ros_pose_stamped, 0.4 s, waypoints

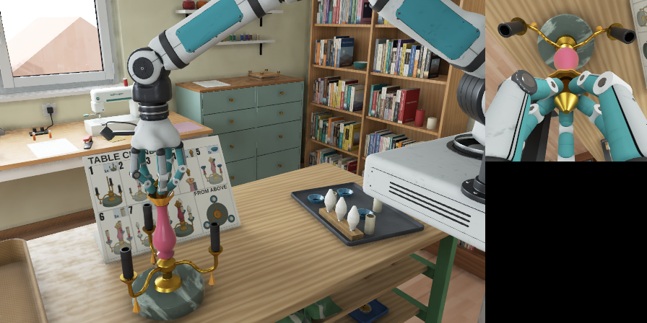R 444 522 289, 0 0 -100, 18 -98 0, 22, tips 0 -19 146, 18 -6 146, 11 16 145, -11 15 145, -18 -7 145. Base. Camera -332 748 628, 82 -46 -34, -49 -87 -1
pose: {position: {x: 0.4444, y: 0.5217, z: 0.2892}, orientation: {x: 0.996, y: 0.089, z: 0.001, w: 0.001}}
gripper: {position: 0.0222}
thumb: {thumb_x: 0.0000, thumb_y: -0.0191, thumb_z: 0.1455}
index: {index_x: 0.0183, index_y: -0.0061, index_z: 0.1456}
middle: {middle_x: 0.0112, middle_y: 0.0156, middle_z: 0.1450}
ring: {ring_x: -0.0111, ring_y: 0.0153, ring_z: 0.1455}
little: {little_x: -0.0177, little_y: -0.0065, little_z: 0.1452}
base: {forward: 0.0000, left: 0.0000, turn_left: 0.000}

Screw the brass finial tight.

pose: {position: {x: 0.4441, y: 0.5210, z: 0.2903}, orientation: {x: 0.980, y: -0.200, z: 0.000, w: 0.002}}
gripper: {position: 0.0245}
thumb: {thumb_x: 0.0000, thumb_y: -0.0203, thumb_z: 0.1456}
index: {index_x: 0.0193, index_y: -0.0062, index_z: 0.1456}
middle: {middle_x: 0.0113, middle_y: 0.0167, middle_z: 0.1451}
ring: {ring_x: -0.0112, ring_y: 0.0164, ring_z: 0.1455}
little: {little_x: -0.0190, little_y: -0.0066, little_z: 0.1453}
base: {forward: -0.0001, left: -0.0001, turn_left: 0.000}
